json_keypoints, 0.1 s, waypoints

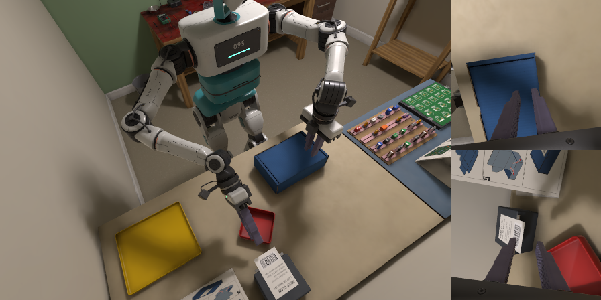R 710 -308 104, 77 -2 -63, -63 2 -77, 38. L 569 30 136, 0 -2 -100, 100 -2 0, 22. Base. Camera 868 -418 824, -55 22 -80, 50 86 -10
{"right": {"points": [616.7, -305.5, 179.7, 727.8, -308.6, 126.0, 691.4, -307.5, 81.4]}, "left": {"points": [569.1, 31.8, 256.2, 590.4, 29.3, 136.3, 548.3, 30.1, 136.2]}, "base": [0.0, 0.0, 0.000]}

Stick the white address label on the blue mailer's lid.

{"right": {"points": [638.3, -305.3, 166.5, 749.4, -308.3, 113.0, 713.0, -307.4, 68.3]}, "left": {"points": [569.1, 31.7, 256.2, 590.3, 29.2, 136.2, 548.2, 29.9, 136.1]}, "base": [0.2, 0.0, 0.000]}
